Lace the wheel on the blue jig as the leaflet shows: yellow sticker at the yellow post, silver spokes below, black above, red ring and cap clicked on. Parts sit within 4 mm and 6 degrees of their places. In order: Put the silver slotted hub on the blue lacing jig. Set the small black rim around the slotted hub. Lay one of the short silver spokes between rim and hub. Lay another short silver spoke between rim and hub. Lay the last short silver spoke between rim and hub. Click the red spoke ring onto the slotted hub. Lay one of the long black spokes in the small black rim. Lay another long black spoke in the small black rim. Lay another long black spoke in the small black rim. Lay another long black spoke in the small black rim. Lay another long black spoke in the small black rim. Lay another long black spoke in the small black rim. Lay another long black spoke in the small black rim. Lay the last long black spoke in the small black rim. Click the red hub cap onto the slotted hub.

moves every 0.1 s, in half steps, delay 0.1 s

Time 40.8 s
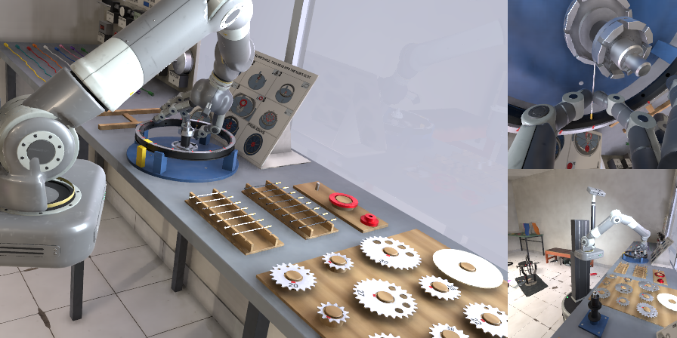C522 R475622609470590532406467506000t500488676i530606671m500510678r470605671e483520497

Rt500496500m500503500
Rt500496500m500503500
Ri500503498r500504498
Ri500511493r500511493
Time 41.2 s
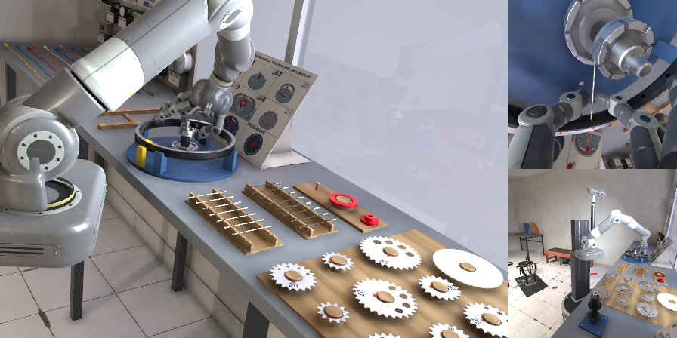C522 R475622609470590532406467506005t500485677i530606671m500513678r470605671e483520497

R500498500i500514490r500514490
R500484500t500500499i500513490r500513490
R500468500501502498500i500509493r500509492
R502442496499508497500r500506495
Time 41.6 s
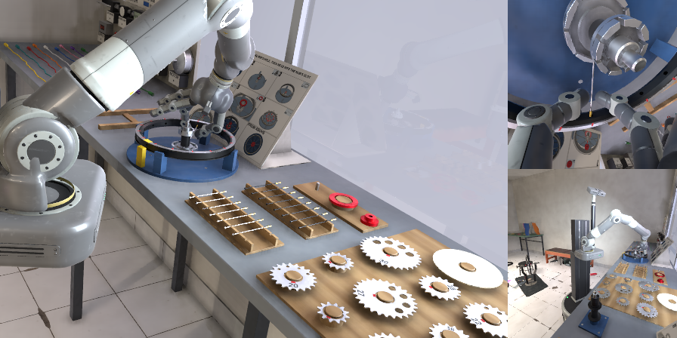C522 R475620609471590532406467506007t500484676i530620661m500514679r470620661e483520497

R502420490494514498500i500503497
R513426458493518497500
R526446422491520496500
R538472399490522498500i500501499
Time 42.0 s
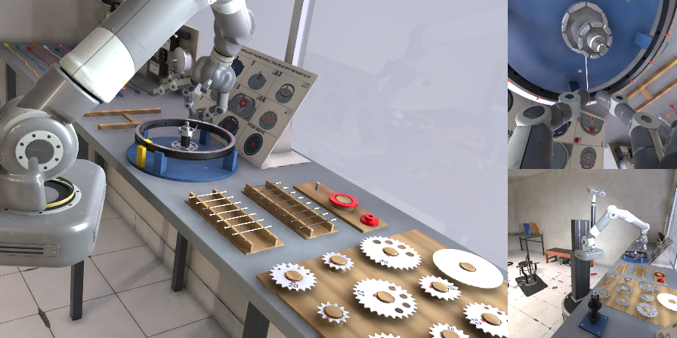C522 R477606602477592532406470518007t500484676i530624657m500514679r470624657e475511491

R542490390490520498500
R543500388490518498500
R541500387489518500500
R541502387489518500500
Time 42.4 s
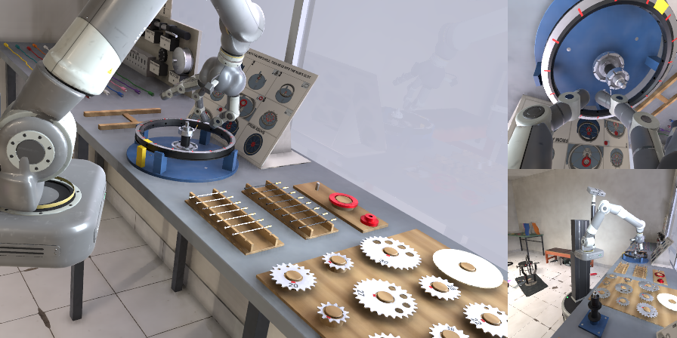C522 R487603578483594529410473534007t500484676i530624657m500514679r470624657e467500475

R543502388489518500500
R543502388489518500500
R543504388489518500500
R542510390489518500500
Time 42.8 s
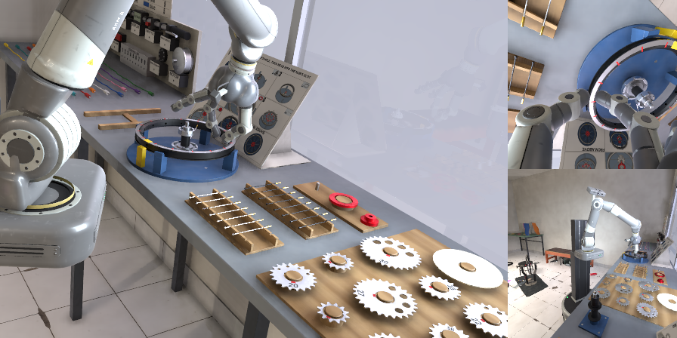C522 R496603554488596525416477548007t500484676i530624657m500514679r470624657e456493464

R542514390489518500500
R542518390491518501500
R543522388491518501500
R542524392489518500500
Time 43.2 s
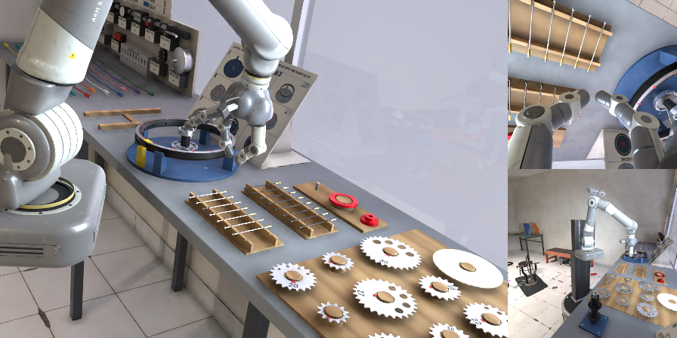C522 R505606529491597520423480561007t500484676i530624657m500514679r470624657e448490459

R542524392489518500500
R542524392488518502500
R540526395490518502500
R533540412490518502500
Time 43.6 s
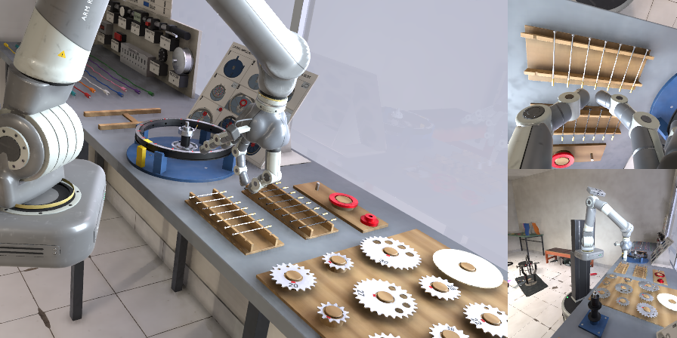C522 R514612505492599515433484572007t500484676i530624657m500514679r470624657e447489456

R525554430491518501500
R514562462493512501500
R505562489496506500500
R502548501496502498500
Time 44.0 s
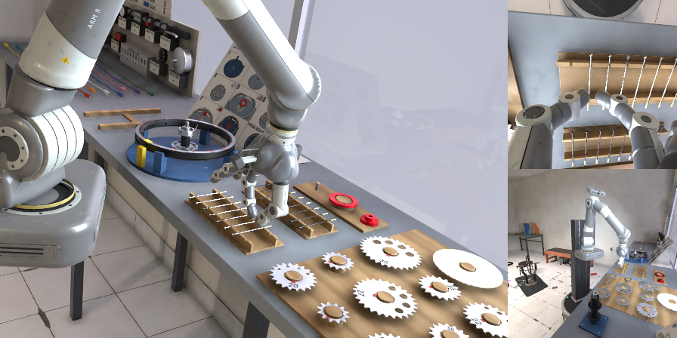C522 R519624493492599511441486580007t500484676i530624657m500514679r470624657e454492452

R499530502
R498514499
hold
hold
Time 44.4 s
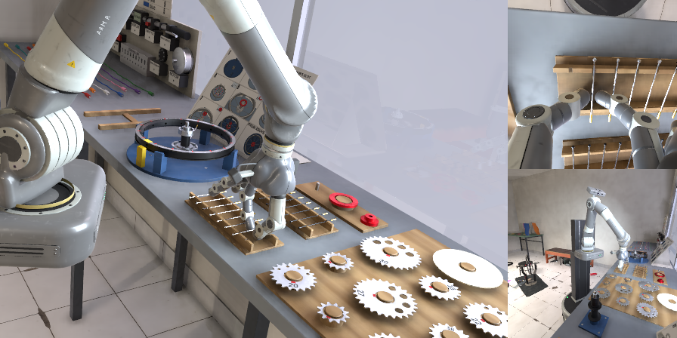C522 R519629493493599510442488580006t500484675i530624657m500514679r470624657e460494451

Rt500502501m500496500
Rt500504501m500494500
Rt500504500
Rt500505500m500495500
Rt500502499i500499501m500495498r500499501
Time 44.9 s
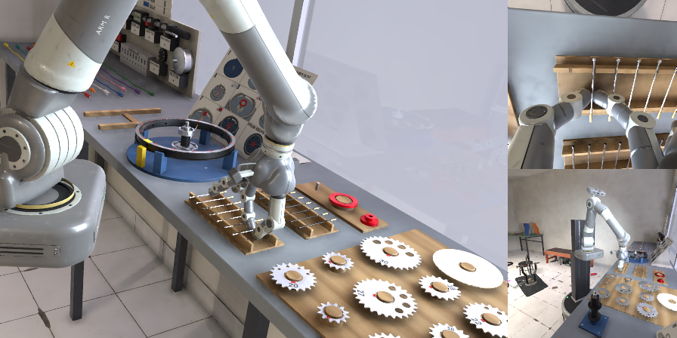C522 R519629493493599510442488580000t500487676i530624657m500510679r470624657e460494451

Rt500503498i500495505m500493496r500493506
Rt500503498i500493506
Rt500505498i500493506m500492497r500492506
R500498500i500493506m500493498r500492506
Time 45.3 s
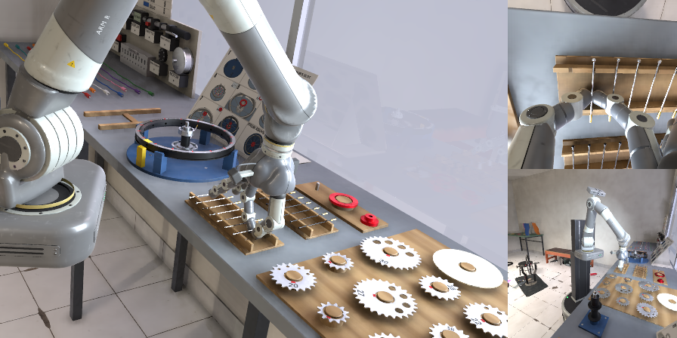C522 R519629493493599510442488580000t500487676i530621660m500509678r470619661e460494451

R500486500i500492506r500492506
R500470500i500495504r500492505
R498446504499500502500
R496426514498500504500
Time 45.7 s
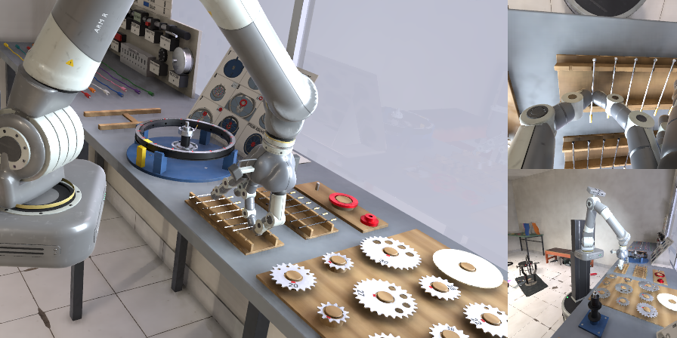C522 R519626493493599510442488580000t500488676i530612667m500509679r470610668e457493452

R486430548498500506500i500501499r500498501
R474446587497500507500
R467462608497500507500
R466470611498500506500i500499501m500492497
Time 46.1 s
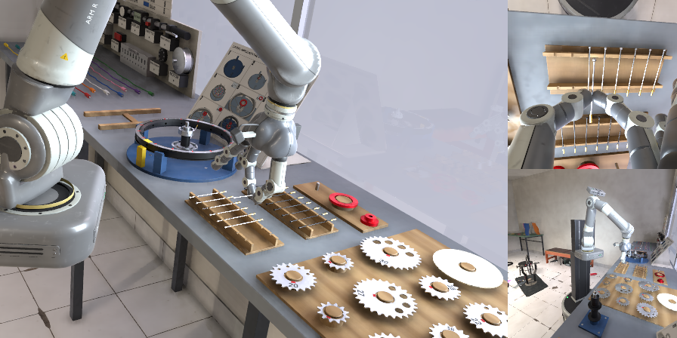C522 R516612503490599508442487581000t500488676i530612667m500509679r470606670e451491456

R465472613499500506500i500497502
R465474613499500508500i500498501
R467478610499500508500i500501499
R465482607499500506500i500499500
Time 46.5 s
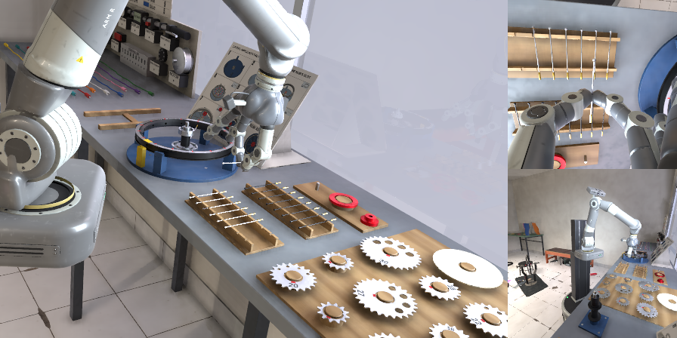C522 R508605528485599506443486581000t500488676i530610668m500509679r470606670e456493462

R465488603498500504500i500497502
R466494601498500504500
R467498599499500506500i500496502
R468502597499500506500
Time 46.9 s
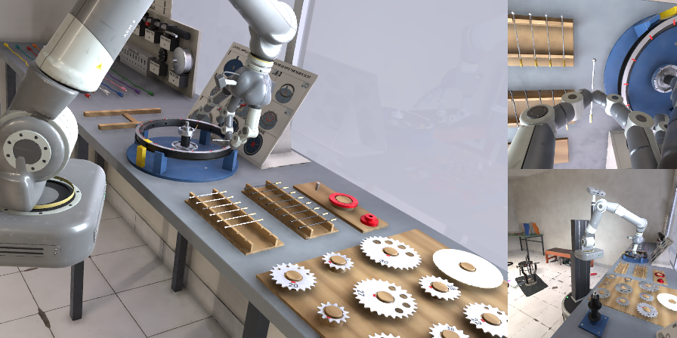C522 R501603551481598504444486581000t500488676i530609669m500508679r470606670e464497471

R468502597500500504500
R468500597500500504500
R468500597500500504500
R468502597500500504500
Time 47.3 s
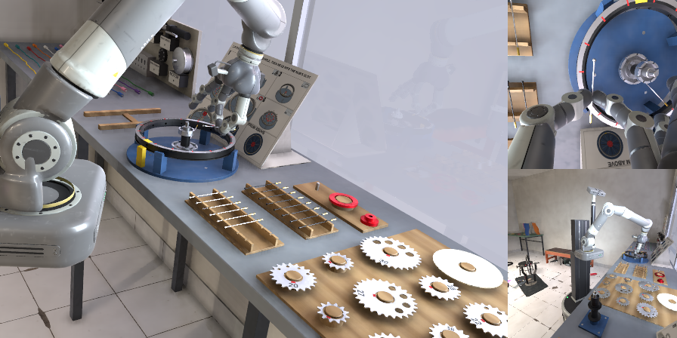C522 R493603573477597503444485582000t500488676i530606670m500508679r470606670e472505485

R468504595499500506500
R471510590497500507500
R483530567489500517500
R496552540483500525500
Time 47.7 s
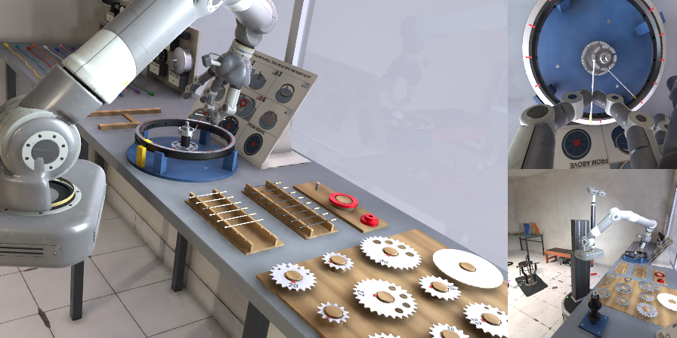C522 R486604594472596500445484582000t500488676i530606670m500508679r470606670e475517502

R507554518487500521500
R506538507495500511500
R502516501
R503506499
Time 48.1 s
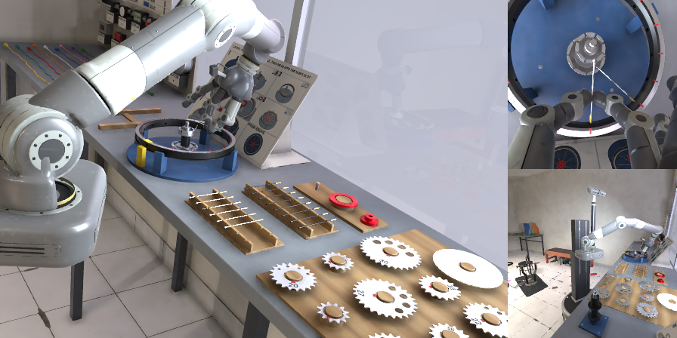C522 R486614600459591491447484583000t500488676i530606670m500508679r470606670e480533515

hold
hold
hold
hold
R502502501502500496500
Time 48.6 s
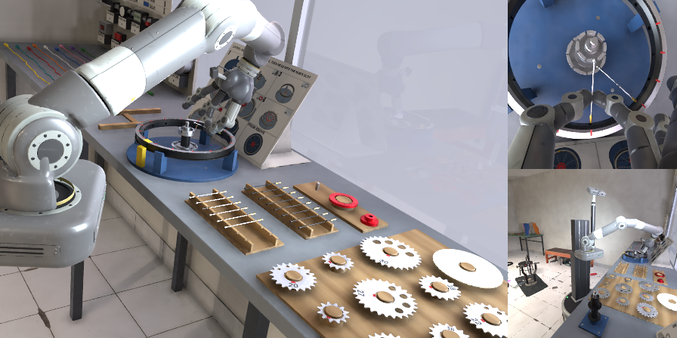C522 R486614600459591492447484583000t500488676i530606670m500508679r470606670e481533515

R504506502502500494500
R506506502505500493500
R507506505508500492500
R504506502512500488500
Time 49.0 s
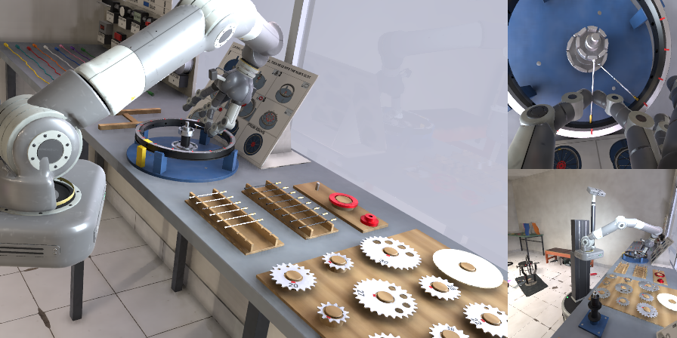C522 R487616600462592493447484583000t500488676i530606670m500508679r470606670e480532514

R500508500518502484500
R500508496523502482500
R498508495528502479500
R496510494531502478500
